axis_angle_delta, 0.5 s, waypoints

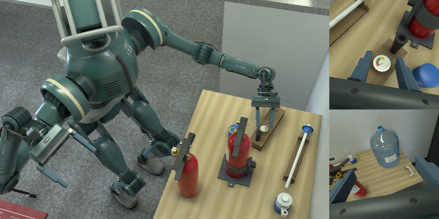R 335 -381 487, 89 10 -44, 10 -99 -2, 110. L 588 299 85, 41 -65 -64, -85 -53 0, 43. Base. Camera 860 -541 1321, -43 43 -80, 78 62 -9

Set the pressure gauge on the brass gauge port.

right position: 0.0 0.0 0.0
left position: 0.2 -0.3 -2.2; rotation: 0.58 0.67 0.46 0.5
base: 0.0 0.0 0.0
